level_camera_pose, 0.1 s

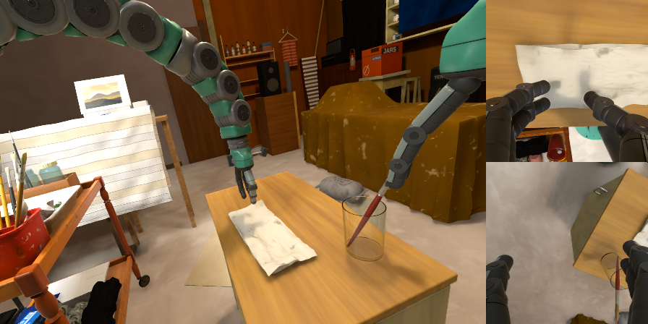R 204 113 173, 0 100 0, -70 0 71, 126, tips 0 -75 146, 12 74 147, -12 74 147. L -33 294 590, 3 100 -9, 30 -10 -95, 40, tips 0 29 145, 12 -28 147, -12 -28 147. Camera 374, -6 30 95, 98 18 0
R551528293500600500430500571126t500500500i500500500m500500500 L492574397503600491530490405040t500500500i500500500m500500500

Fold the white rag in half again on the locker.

L488574410501600496530496405040
